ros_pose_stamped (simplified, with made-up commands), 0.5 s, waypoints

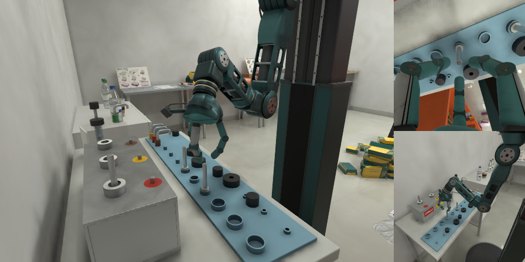R 415 118 130, 0 0 -100, -78 -63 0, 35, tips 0 -25 152, 22 13 152, -22 13 152. Base. Camera 661 612 376, -40 -86 -31, -90 43 -4
pose: {position: {x: 0.4154, y: 0.1179, z: 0.1297}, orientation: {x: 0.902, y: -0.431, z: 0.003, w: 0.001}}
gripper: {position: 0.0347}
thumb: {thumb_x: 0.0000, thumb_y: -0.0254, thumb_z: 0.1519}
index: {index_x: 0.0223, index_y: 0.0129, index_z: 0.1523}
middle: {middle_x: -0.0223, middle_y: 0.0129, middle_z: 0.1523}
base: {forward: 0.0000, left: 0.0000, turn_left: 0.000}

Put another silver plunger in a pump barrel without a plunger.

pose: {position: {x: 0.4151, y: 0.1188, z: 0.0950}, orientation: {x: 0.902, y: -0.431, z: 0.002, w: 0.002}}
gripper: {position: 0.0195}
thumb: {thumb_x: 0.0000, thumb_y: -0.0185, thumb_z: 0.1519}
index: {index_x: 0.0150, index_y: 0.0089, index_z: 0.1524}
middle: {middle_x: -0.0149, middle_y: 0.0089, middle_z: 0.1523}
